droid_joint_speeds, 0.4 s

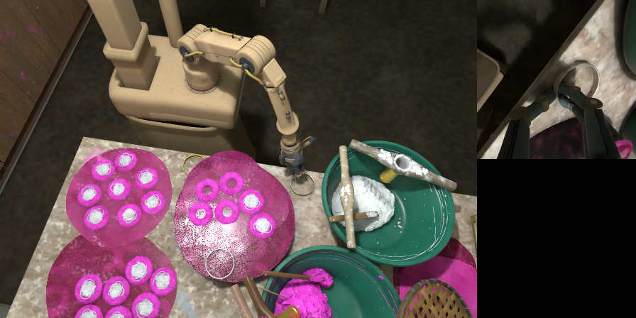R joints 30 58 95 -44 10 53, 405 -226 15, 26 -26 -93, 66 -66 37, 3, tips 0 -8 121, 10 10 123, -10 10 124. Torso joints 422. Camera 287 -640 976, -7 41 -91, 99 16 0

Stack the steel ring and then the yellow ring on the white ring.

[0.00, -0.06, 0.04, 0.06, 0.01, -0.07, 1.00, 0.000, 0.040, -0.023, 0.000, -0.032, -0.018, 0.000, -0.034, -0.018, 0.000]
